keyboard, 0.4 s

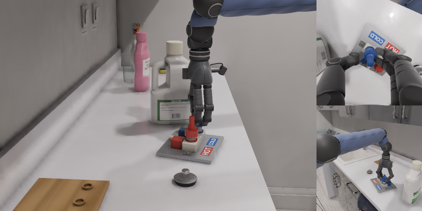R 122 384 1130, 1 100 0, 17 0 -98, 27, tips 0 -25 176, 15 24 177, -15 25 178. Base. Camera 469, 0 29 96, 100 0 0

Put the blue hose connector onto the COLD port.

> d2 e41 x15
